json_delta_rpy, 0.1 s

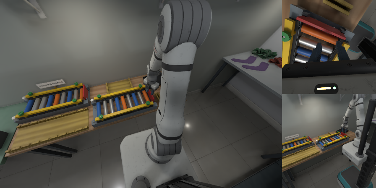R 441 -75 137, 0 1 -100, -86 -52 -1, 37. Base. Camera -5 129 740, 59 -17 -79, -28 -96 0

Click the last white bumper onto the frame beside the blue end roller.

{"arm": {"position": {"x": -5.2, "y": -23.5, "z": 0.2}, "rotation": {"roll": 0.0, "pitch": 0.0, "yaw": 1.1}}}
